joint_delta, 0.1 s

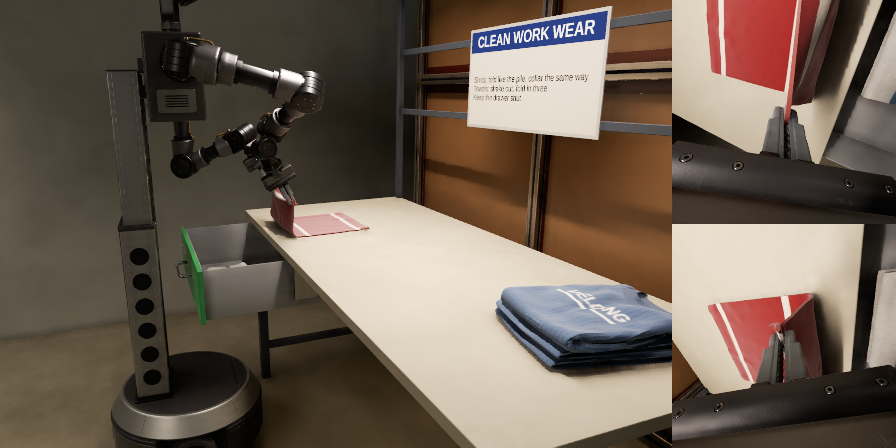R joints 78 11 -128 120 -65 -55 103, 406 -128 956, 43 5 -90, -89 -10 -44, 5. L joints -4 6 -23 128 -38 -100 -30, 381 128 986, 44 -1 -90, -90 2 -44, 3. Torso joints 943. Base. Camera 4 -1963 1340, 29 93 -24, 95 -30 -1

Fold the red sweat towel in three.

R462511516496486492490495 L479509488495495503519502 B500500500
